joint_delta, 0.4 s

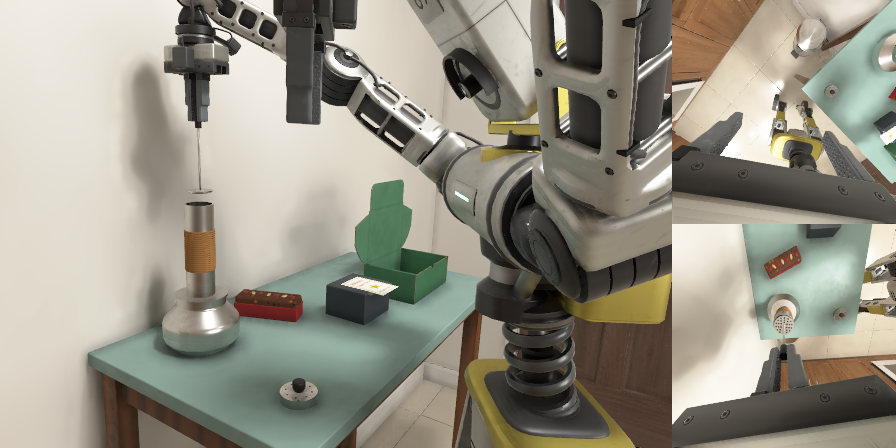R joints 129 13 -132 22 -48 114 -64, 544 -272 453, 0 0 -100, -92 38 0, 10. L joints 156 37 -111 101 144 -103 60, 305 153 454, 0 0 -100, 0 -100 0, 110. Torso joints 484. Base. Camera 264 613 440, 2 -98 -20, -100 -3 3

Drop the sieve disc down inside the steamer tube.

R513535504589501457537490 B500500500
